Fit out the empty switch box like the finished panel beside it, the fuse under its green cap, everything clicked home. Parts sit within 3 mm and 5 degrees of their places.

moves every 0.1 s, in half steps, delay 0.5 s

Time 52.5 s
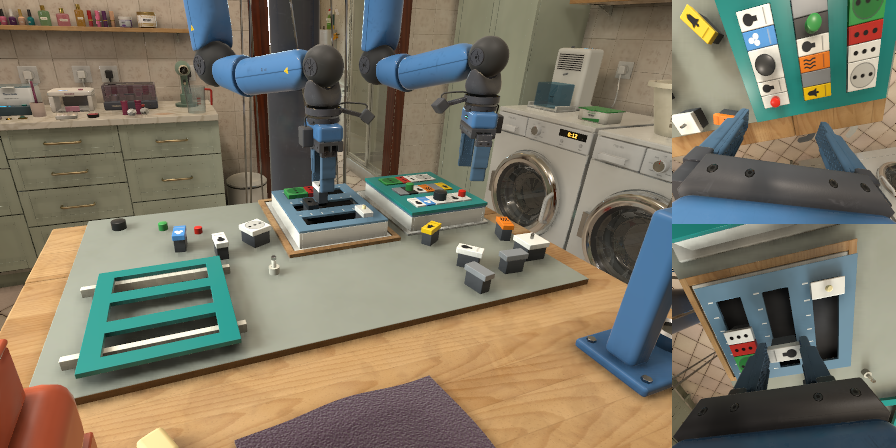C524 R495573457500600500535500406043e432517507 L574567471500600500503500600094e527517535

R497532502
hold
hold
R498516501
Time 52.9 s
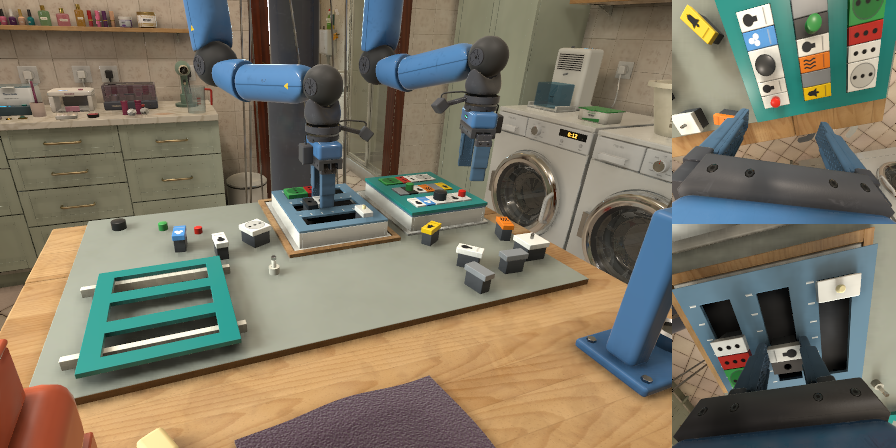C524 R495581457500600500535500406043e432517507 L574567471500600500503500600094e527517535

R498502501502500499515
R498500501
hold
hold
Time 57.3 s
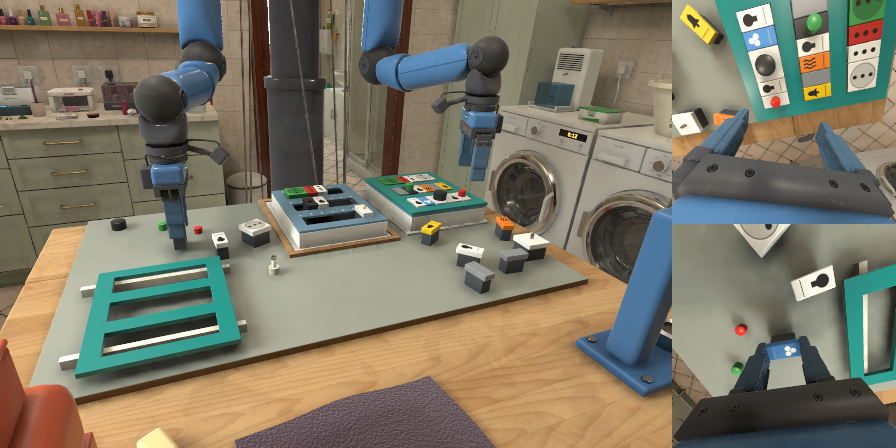C524 R430582425500600500525500403043e426517505 L574567471500600500503500600094e527517535

R614494523500496500500
R615500524499494498500
R615502524500492497500
R615502524502492499500
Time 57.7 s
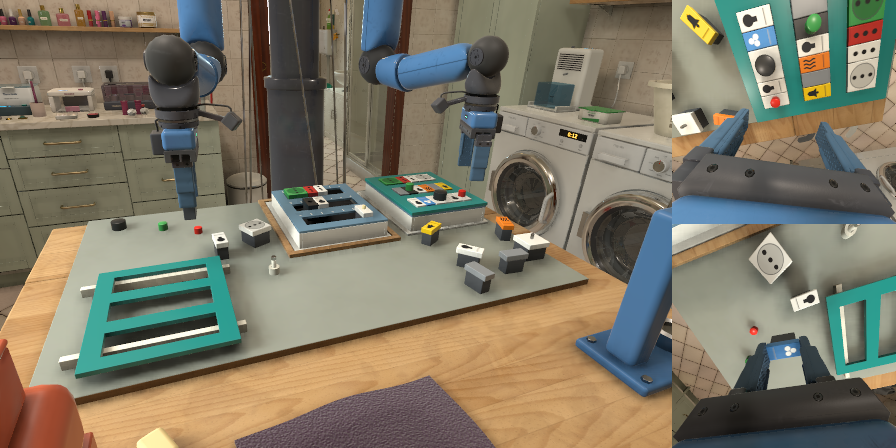C524 R439568427500600500525500403043e426517505 L574567471500600500503500600094e527517535

R615502524502492499500
R609506523500494497500
R597510520500496497500
R565518514500496500500
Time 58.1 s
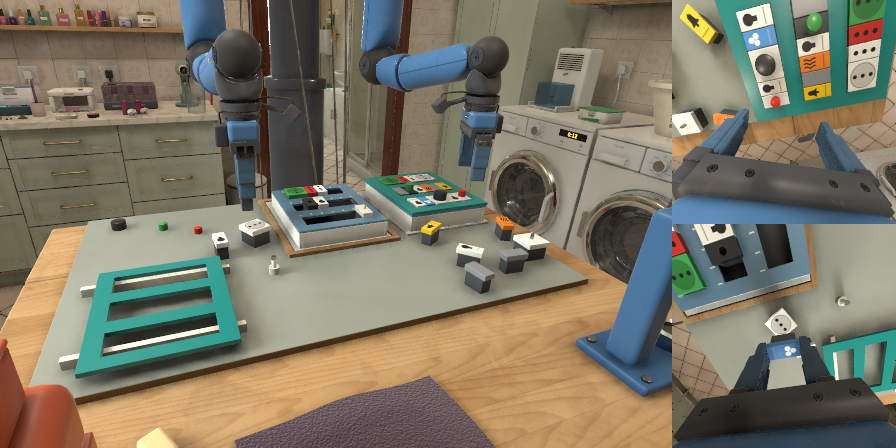C524 R464567432500600499529500404043e429517504 L574567471500600500503500600094e527517535

R532522506
R510514503
hold
hold
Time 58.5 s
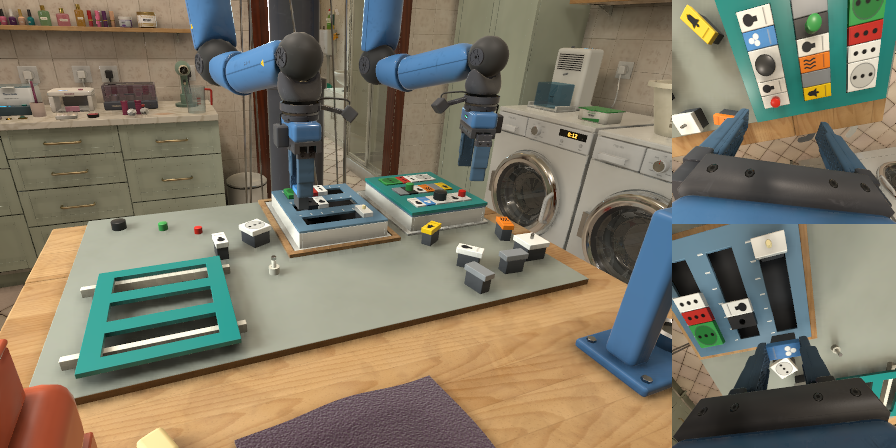C524 R488568437500600500534500406043e436516499 L574567471500600500503500600094e527517535

R500500500
hold
R502502499
R500506500
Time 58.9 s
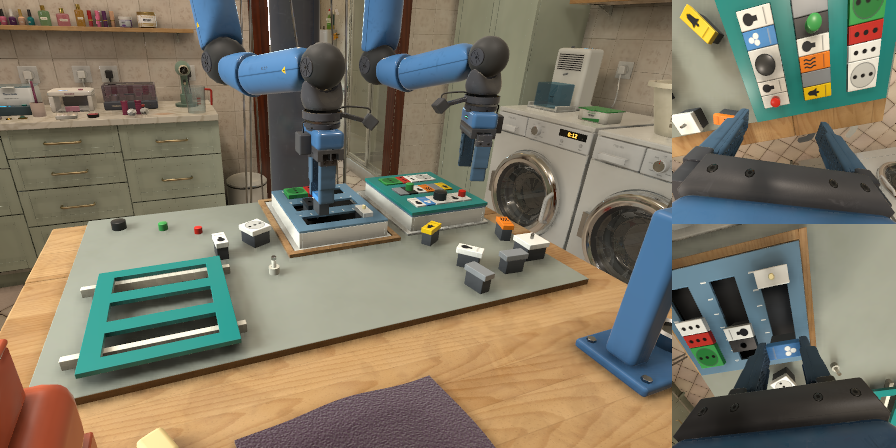C524 R494571438500600500535500406043e440515497 L574567471500600500503500600094e527517535

R498518501
R498532501
R500538500499498498500
R502536499
R500532500500500500500
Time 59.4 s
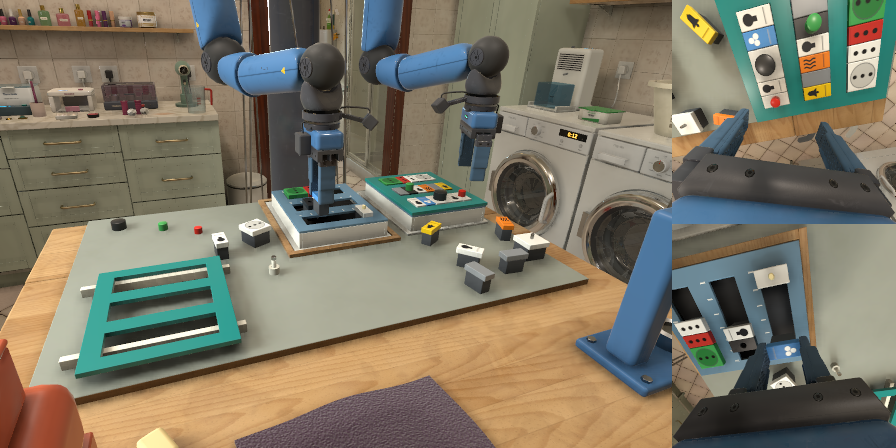C524 R494571438500600500535500406043e440515496 L574567471500600500503500600094e527517535

R498524501
R498522501
R498528501
hold
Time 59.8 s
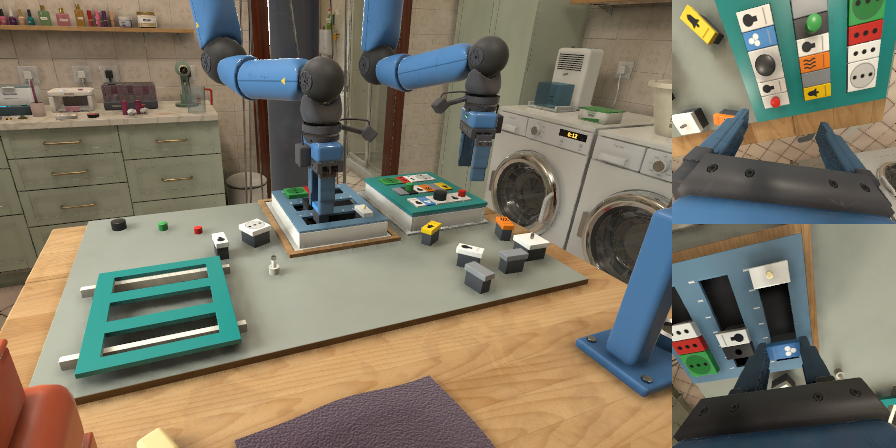C524 R494577438500600500536500407043e440515497 L574567471500600500503500600094e527517535

hold
hold
R498514501
R498502501500500500515
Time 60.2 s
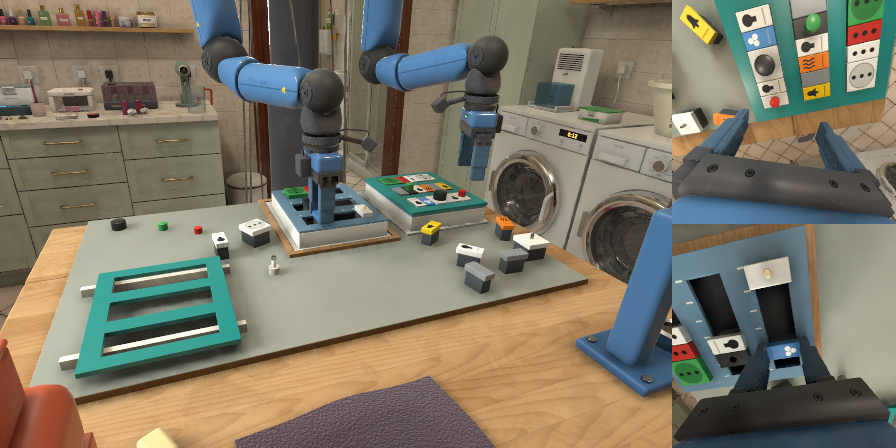C524 R494581438500600500536500407043e441514496 L574567471500600500503500600094e527517535

R498500501
hold
hold
hold
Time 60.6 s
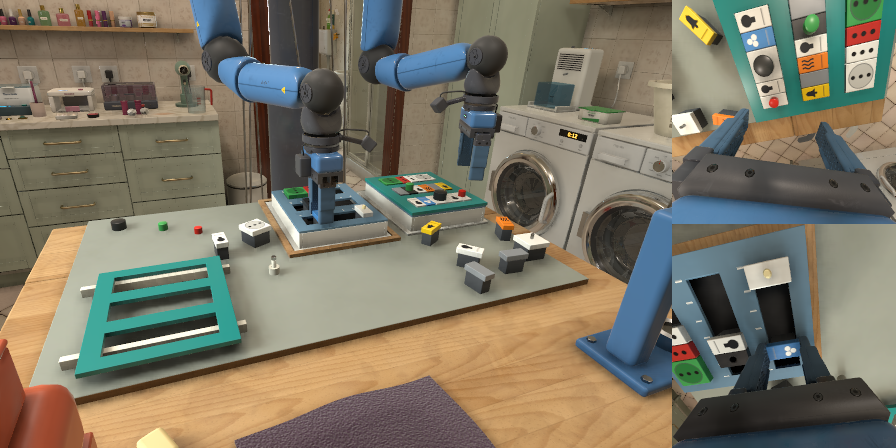C524 R494581438500600500536500407043e441514496 L574567472500600500503500600094e527517535

hold
R502496499
R502484499
R493468498
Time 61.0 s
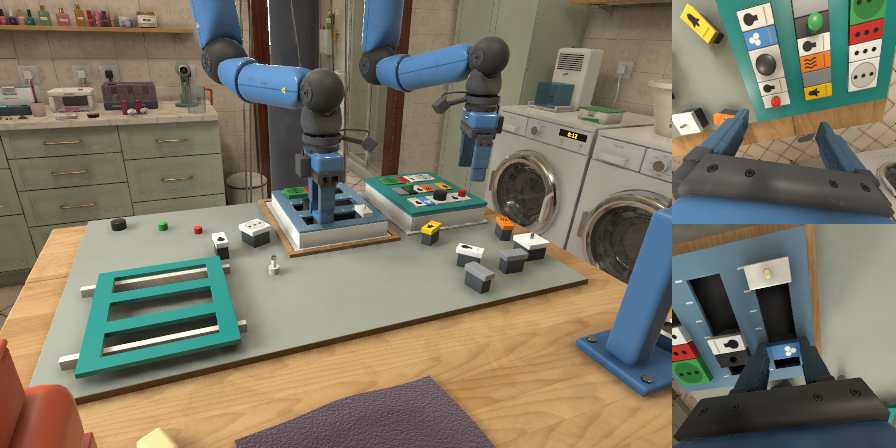C524 R494581438500600500536500407043e440515496 L574567471500600500503500600094e527517535

R464458485
R431458471
R407474459500498500500
R394492451500496500500
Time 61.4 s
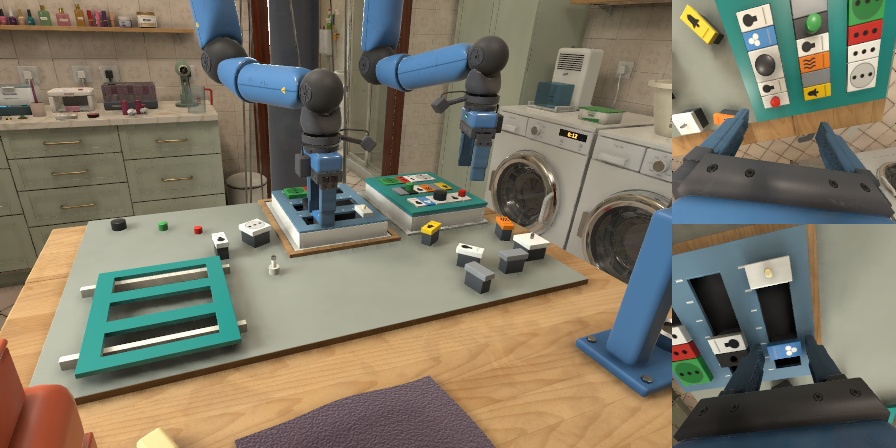C524 R494581438500600500536500407058e440515496 L574567471500600500503500600094e527517535

R389500451500496500500
R391504451501496502500
R399514455500496503500
R411524461498496501500
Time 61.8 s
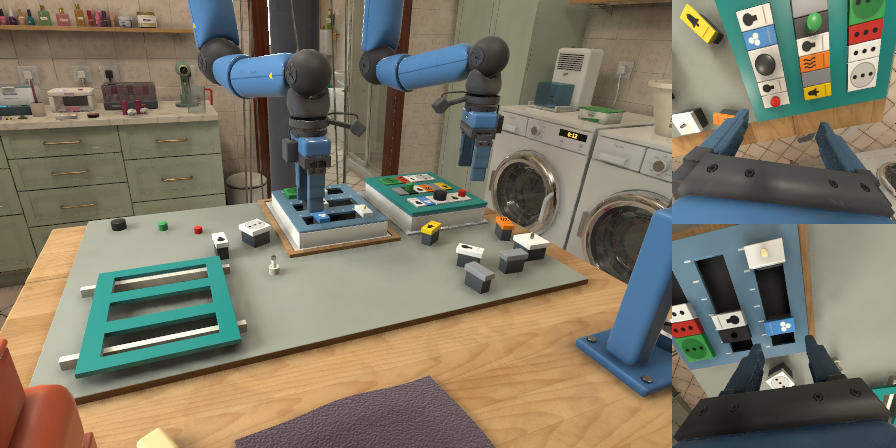C524 R487572435500600500536500407058e437515498 L574567471500600500503500600094e527517535

R441530474
R472530486
R492520496
hold
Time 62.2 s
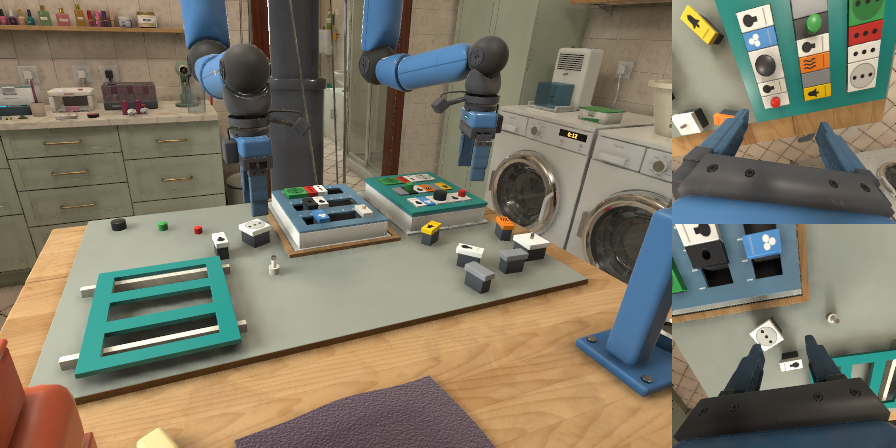C524 R463572424501600500539500408058e431516498 L574567471500600500503500600094e527517535

hold
R500500500
R500502500
R500512500
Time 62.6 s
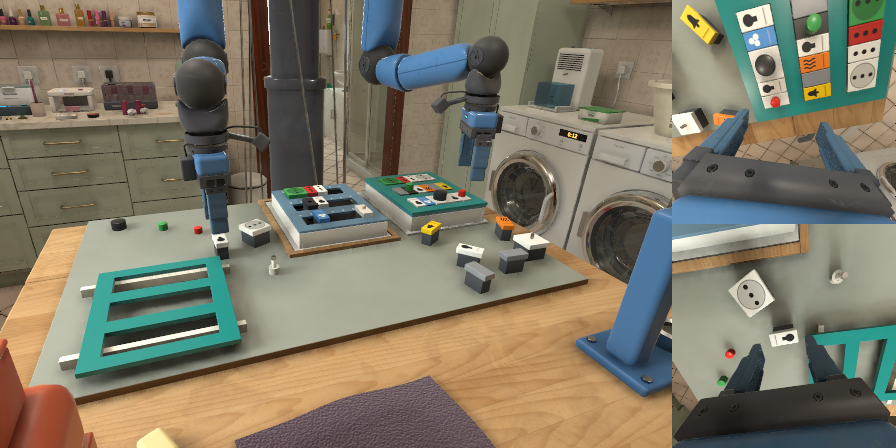C524 R449578418501600500540500408058e429516496 L574567471500600500503500600094e527517535

R502522499500498500500
R502528499
R500526500500500500473 L500500500
R501516502
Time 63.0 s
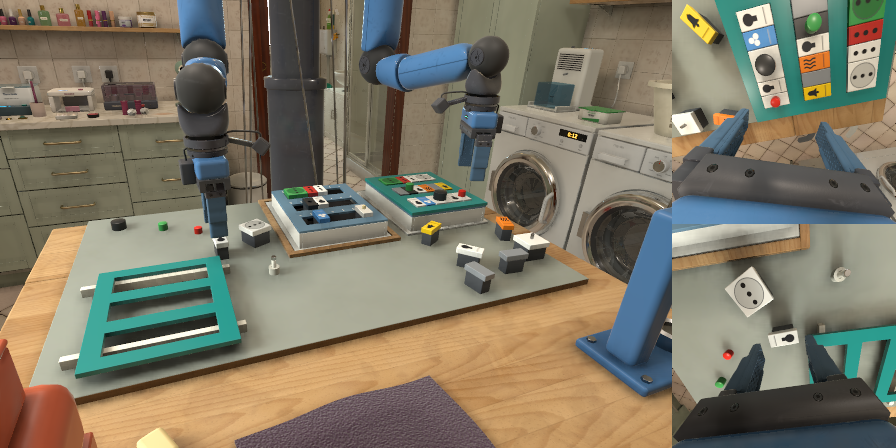C524 R449578418500600500540500408058e429516496 L574567471500600500503500600094e527517535

hold
hold
hold
hold
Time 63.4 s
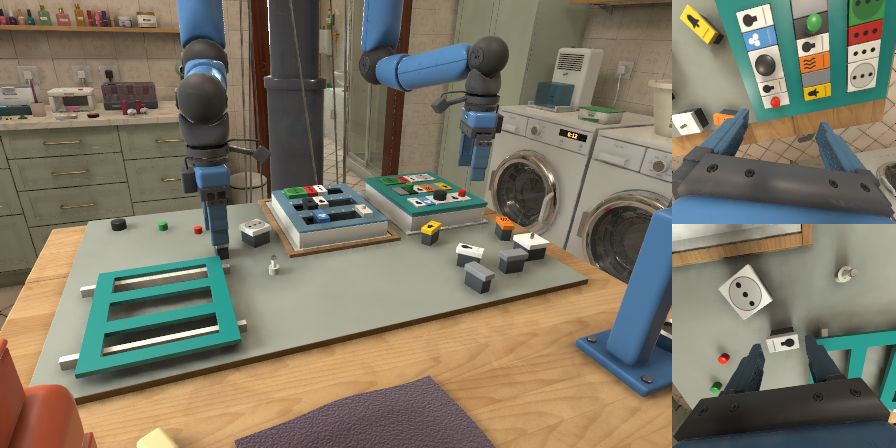C524 R449583418500600500541500409058e430516495 L574567471500600500503500600094e527517535

R498498501
R498484501
R500466500
R507440502
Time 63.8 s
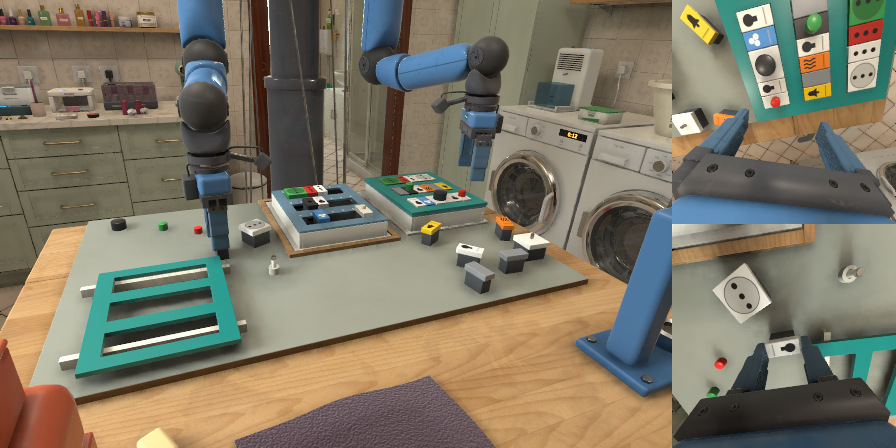C524 R449585418500600500541500409044e430516495 L574567471500600500503500600094e527517535

R519422508
R551434522
R585458537
R601478545500502500500
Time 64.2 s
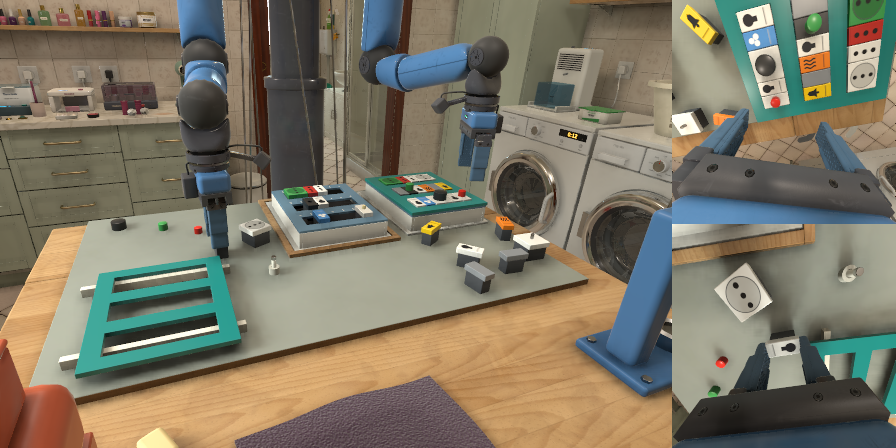C524 R449583418500600500541500409043e429516495 L574567471500600500503500600094e527517535

R606494546502504499500
R606500546502504499500
R606500546502504499500
R606500546502504499500
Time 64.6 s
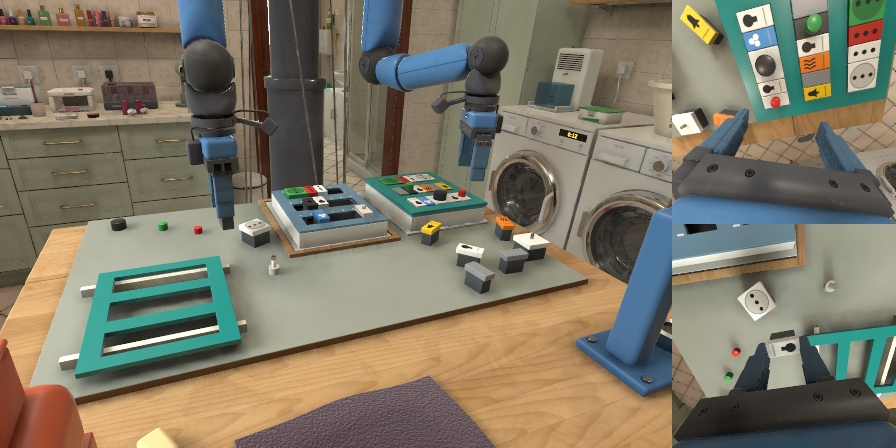C524 R455569420500600500541499409043e430516497 L574567471500600500503500600094e527517535

R606502546499504498500
R599506543
R589510539502502499500
R561518525502502499500
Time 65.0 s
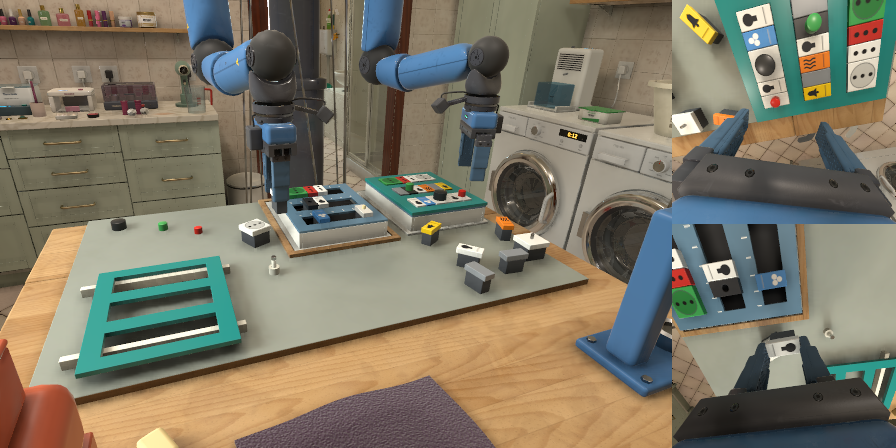C524 R478567430500600500539500408043e435516497 L574567471500600500503500600094e527517535

R528522511
R510514503
hold
hold
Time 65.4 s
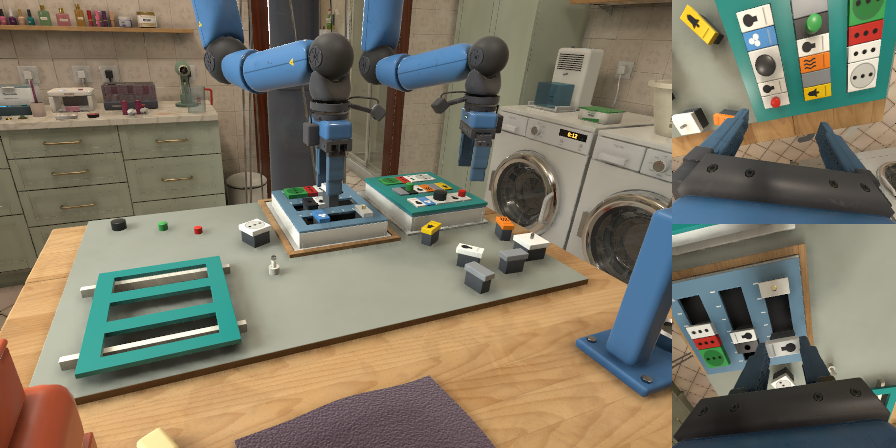C524 R500567440499600499536500407043e443514495 L574567471500600500503500600094e527517535

hold
R500502500500502500500
R500506500
R500518500
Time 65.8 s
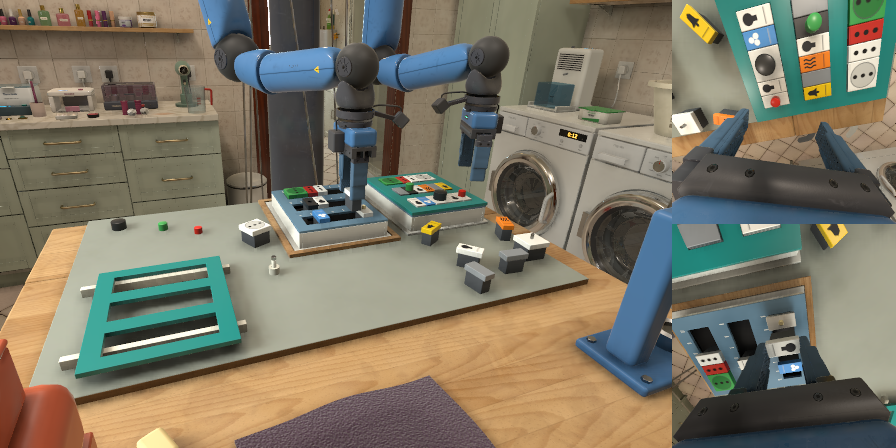C524 R509571444500600500536500407043e447513494 L574567471500600500503500600094e527517535

R498532501
R500538500
R500538500
R500530500
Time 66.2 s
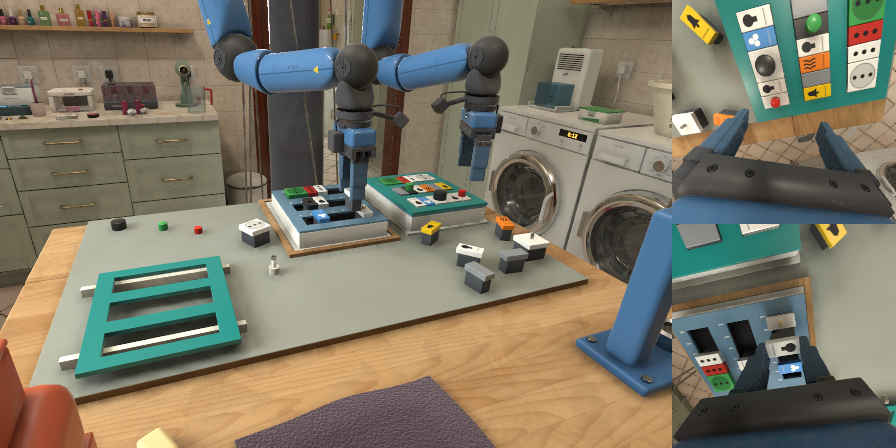C524 R509571444500600500535500406043e447513494 L574567471500600500503500600094e527517535

R498524501
R498524501
R497530502
R498530501
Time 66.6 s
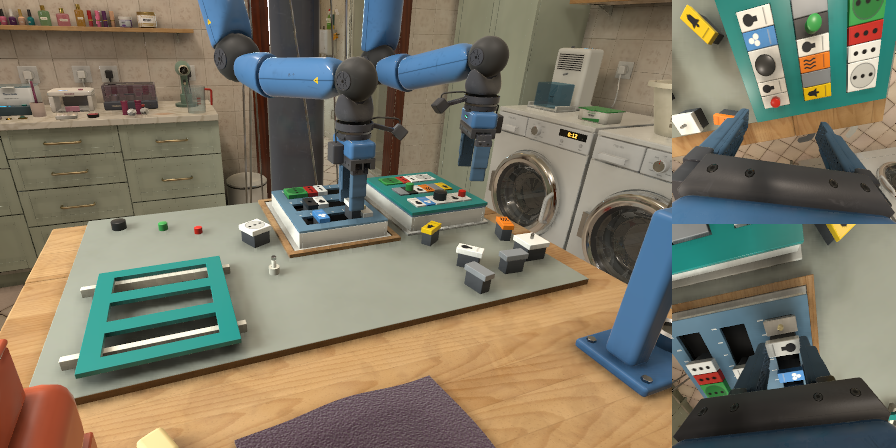C524 R509577444500600500535500406043e448513494 L574567471500600500503500600094e527517535

hold
hold
R498516501
R498502501500500500515
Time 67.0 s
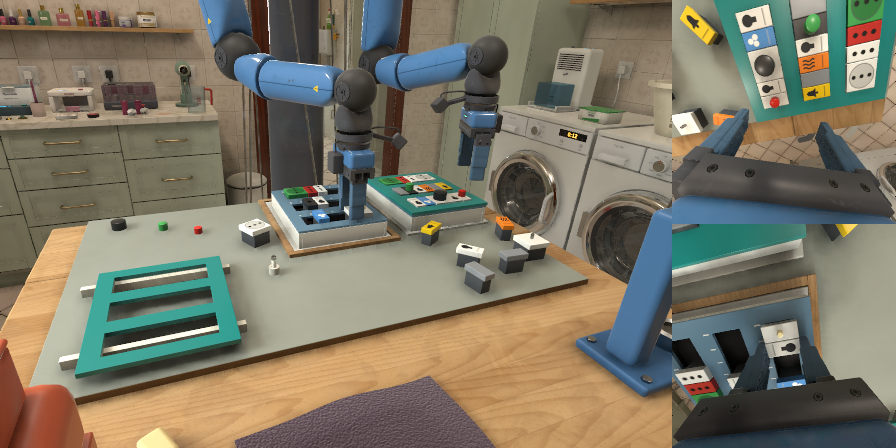C524 R509581444500600500535500406043e448512494 L574567471500600500503500600094e527517535

R498500501
hold
hold
hold
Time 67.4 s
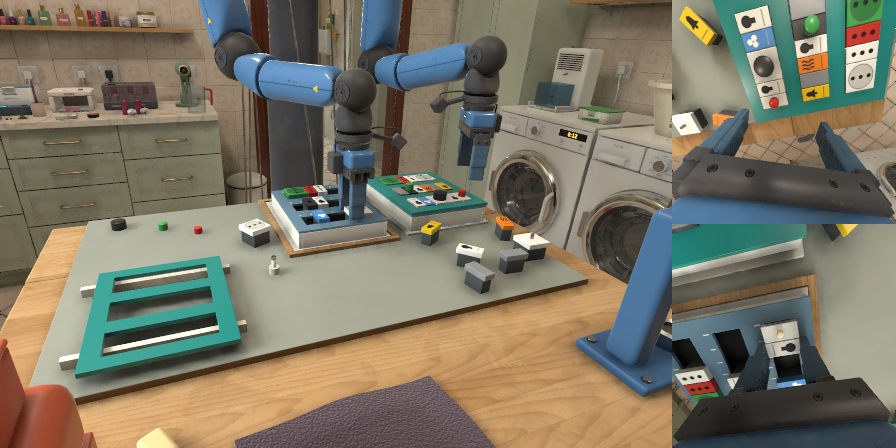C524 R509581444500600500535500406043e448512493 L574567472500600500503500600094e527517535

hold
R502496499 L500502497500500500464
R500482500 L505502484
R494464499 L514504465
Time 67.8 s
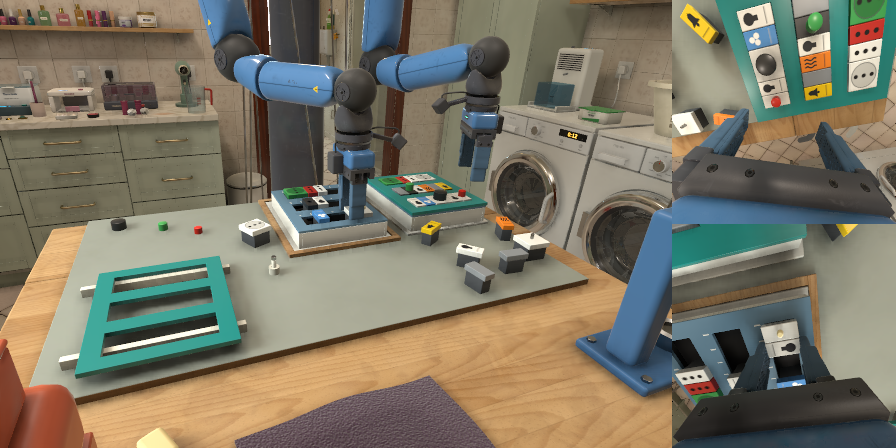C524 R509581444500600500535500406045e447513494 L574567471500600500503500600094e527517535

R468446501 L527510435
R437436502 L536516411498500501500
R407454502 L539526401
R384482501 L534536408499498498500
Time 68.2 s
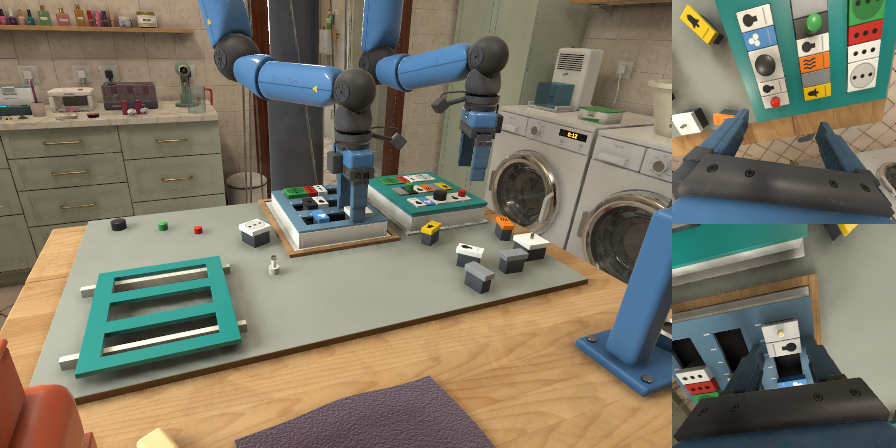C524 R509581444500600500535500406058e447513494 L574567471500600500503500600094e527517535

R372496503 L522538439499498498500
R371500504 L510534473
R372500505 L502520493
R372500505
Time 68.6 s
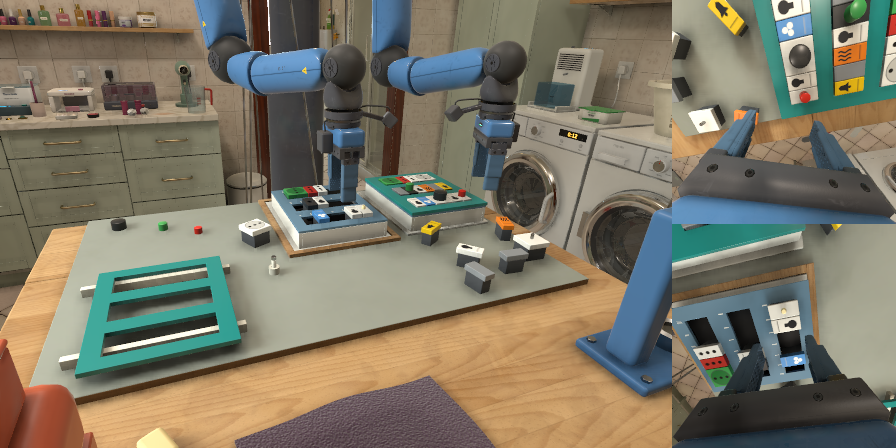C524 R502570444501600500535499406058e442515497 L580569457500600500503500600068e535517523

R372502505
R372502503
R372502503 L500500500
R372502503
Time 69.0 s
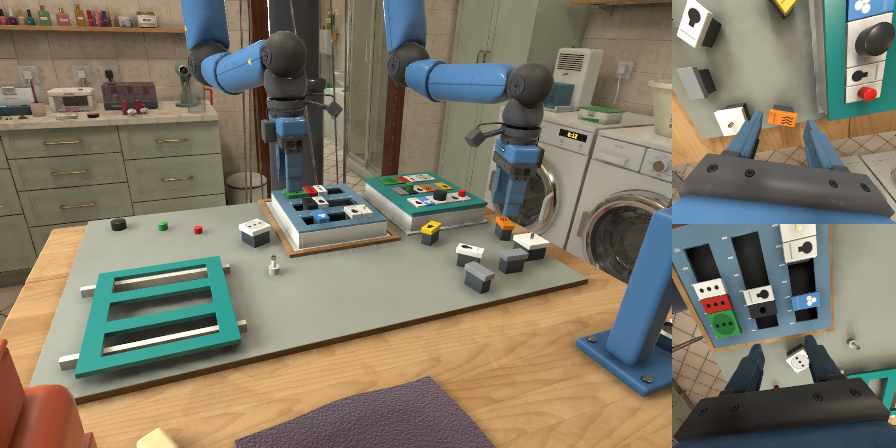C524 R475567444501600500535500406058e428517509 L585578443500600500502500600058e542515511

R372500503
R372500503
R378502503
R387502502
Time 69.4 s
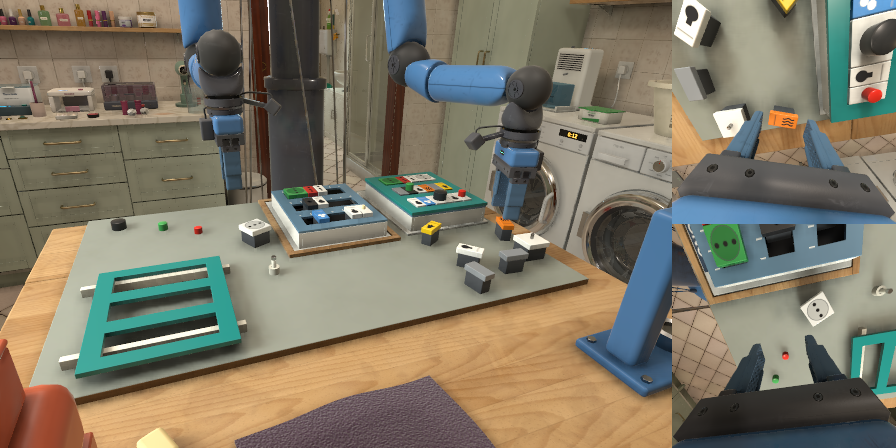C524 R447567446501600500535499406058e422517521 L585578443500600500502500600058e542515511

R414500502
R446500501
R474500502
R491500502500502503500
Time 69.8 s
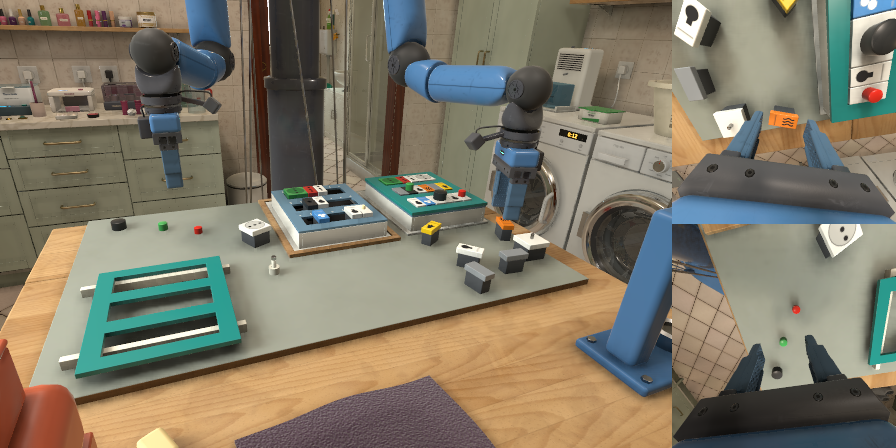C524 R420567446502600500535499406058e426516525 L585578443500600500502500600058e542515511

hold
hold
L500512500
L500524500
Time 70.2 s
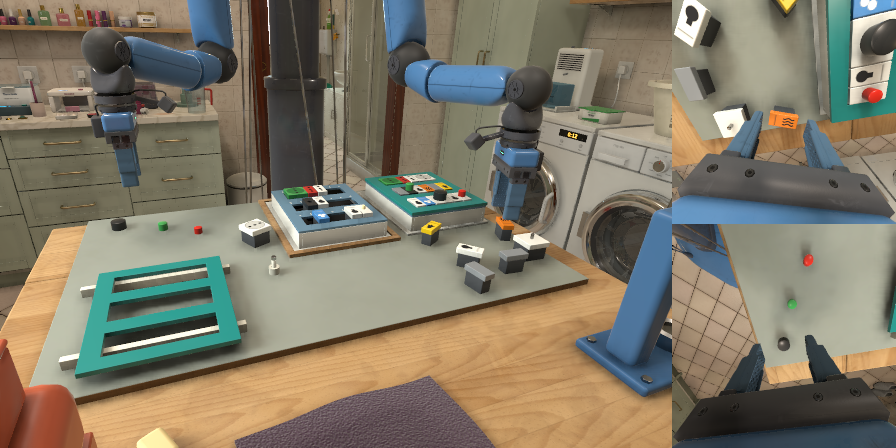C524 R401567447501600500535499406058e428517521 L585578443500600500502500600058e542515511

L500528500
L502526499500500500473
L501516502
hold
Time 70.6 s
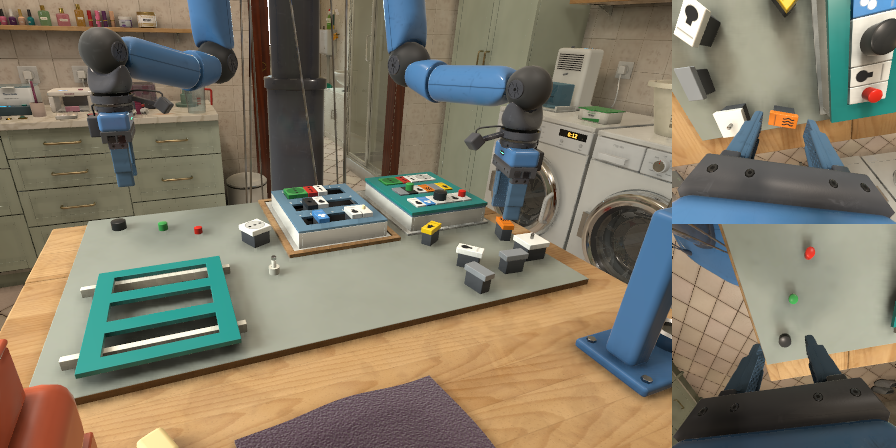C524 R400567447500600500534500406058e429517521 L585578443500600500502500600058e542515511

hold
hold
hold
L500496500
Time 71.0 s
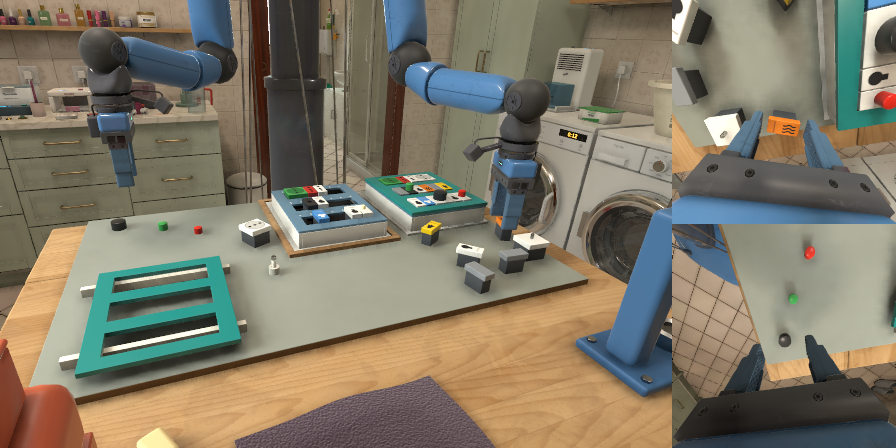C524 R400567447500600500534500406058e428517521 L585584443500600500502500600058e543515510

L500482500
L497462500
L487434502500504500500
L472416506500512500500
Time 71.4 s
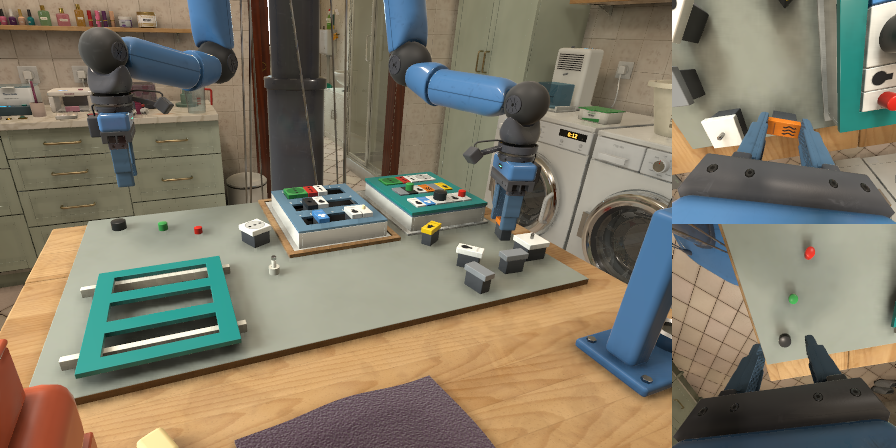C524 R400567447500600500534500406058e429517521 L585585443500600500502500600043e543515510

L438434511500532500500
L406466518501558502500
L393486520501580502500
L393496520501596502500
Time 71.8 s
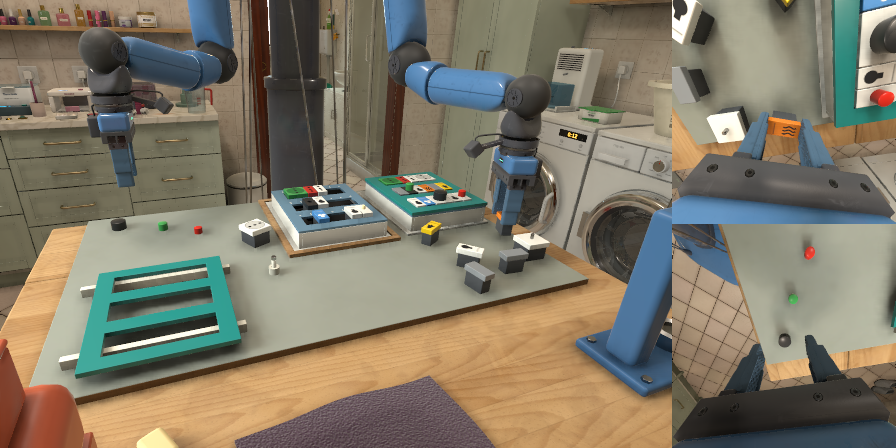C524 R400567447500600500534500406058e428517521 L585580443500600500502500600043e542515511

L393502520500602500500
L393502520501604502500
L394502519501604502500
L397502519500602503500
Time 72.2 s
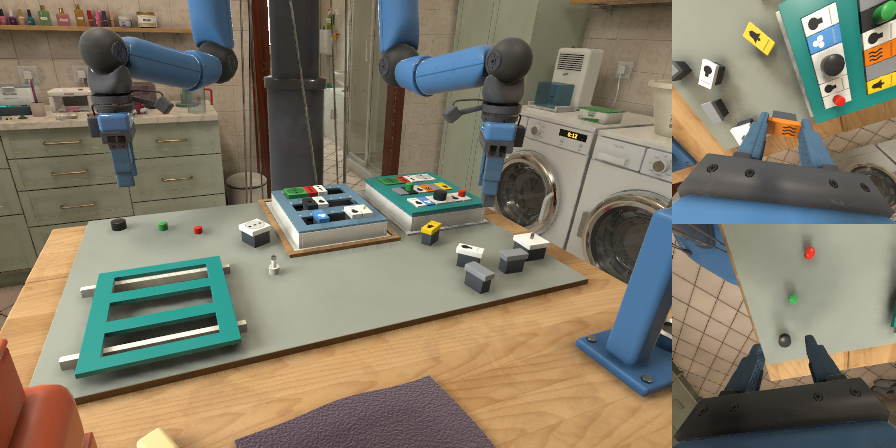C524 R400567447500600500534500406058e428517521 L572567445500600499527500596043e537517517

L397500519500602503500
L394500519501604502500
L393502520501604502500
L394504519501604502500
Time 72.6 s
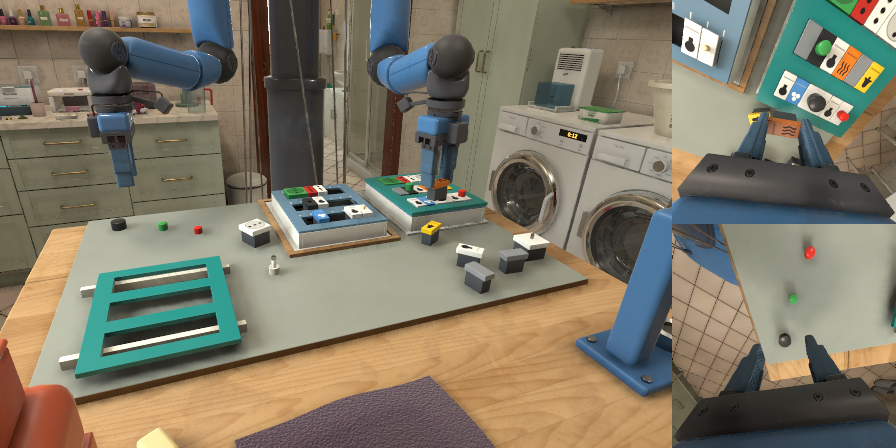C524 R400567447500600500534500406058e428517521 L548566450500600500586500551043e532517528

L400506517501600502500
L410510517501592502500
L440518513500570503500
L471522504500546503500
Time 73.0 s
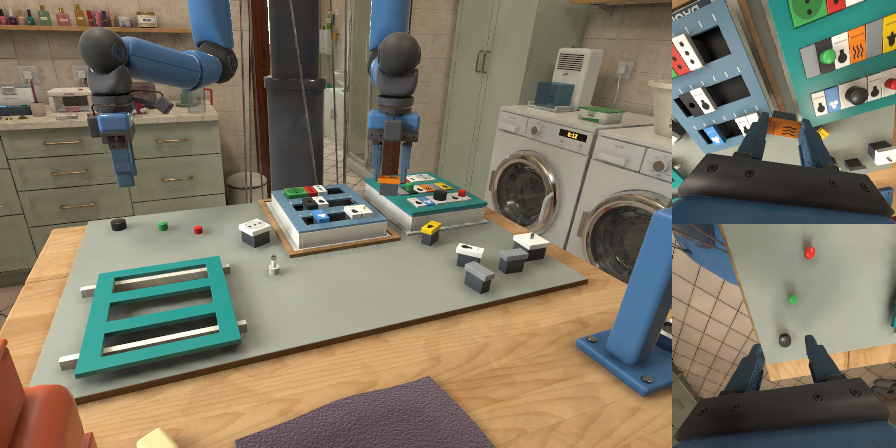C524 R400567447500600500534500406058e428517521 L525566454500600500597500476043e532517533

L488514501500522500500
L497504500500506500500
hold
hold
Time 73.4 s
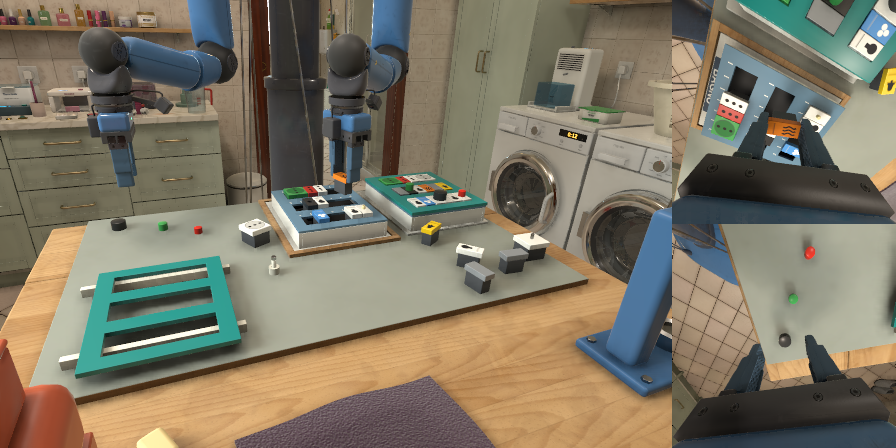C524 R400567447500600500534500406058e428517521 L504568458500600501554500416043e533517532

L499502498
L499506498
L499518498
L500532500
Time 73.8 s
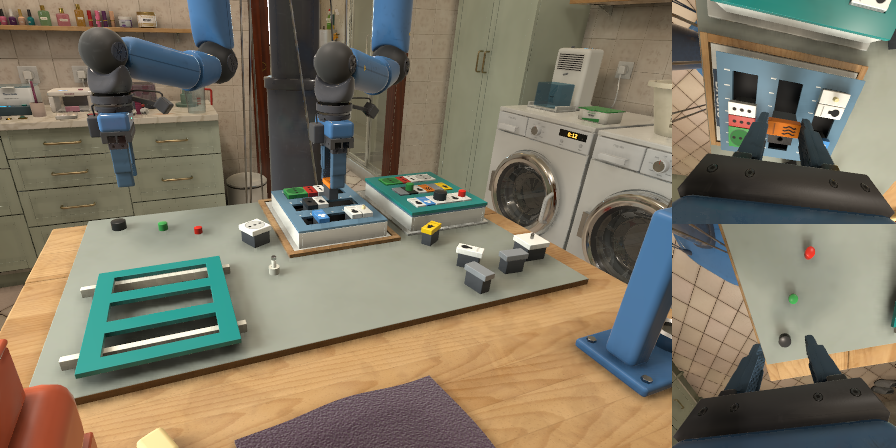C524 R400567447500600500534500406058e428517521 L500571459500600501535501406043e533517531

L500538500
L500538500
L500530500
L501524502
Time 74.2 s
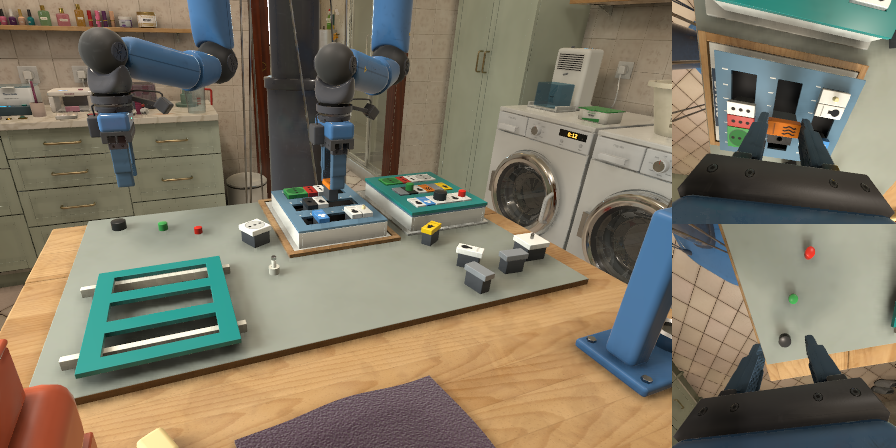C524 R400567447500600500534500406058e428517521 L500571459500600501535501406043e533517531

L501522502
L501528502
L501530502
hold
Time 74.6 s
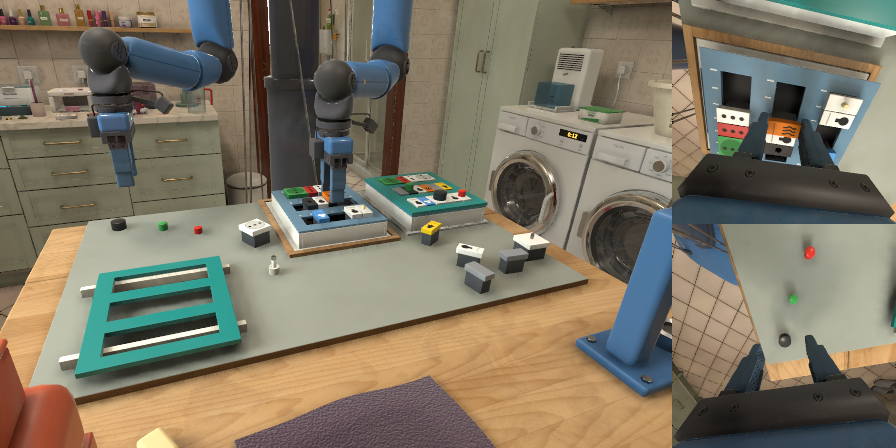C524 R400567447500600500534500406058e428517521 L500579459500600501535501406043e533517531

hold
L501514502
L501502502502500499515
L500500500
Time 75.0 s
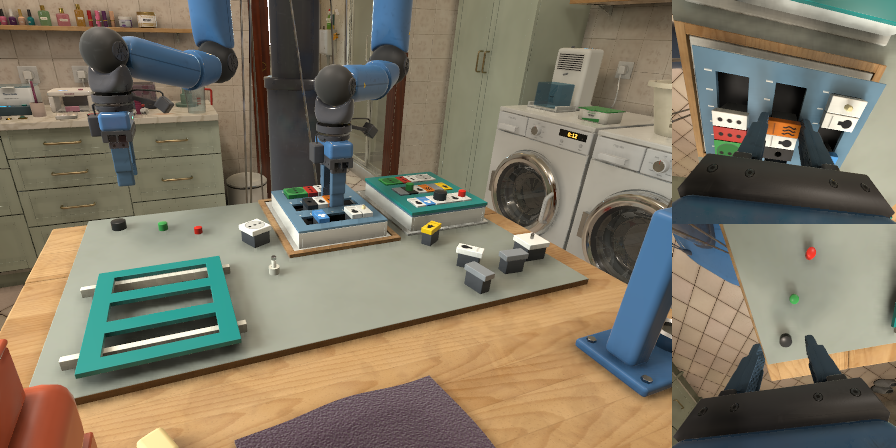C524 R400567448500600499534499406058e429517521 L500581459499600499535500406043e533517531

L500498500
hold
hold
hold
